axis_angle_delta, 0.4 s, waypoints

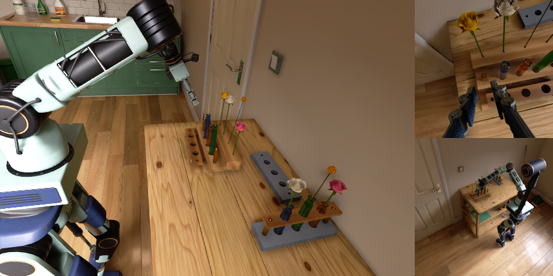R 500 351 1043, 47 1 -88, 3 -100 0, 30. Base. Camera 322 -541 1491, 23 78 -58, 97 -21 9

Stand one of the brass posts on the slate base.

position: 2.9 0.0 -6.9; rotation: 0.37 0.91 -0.20 0.2
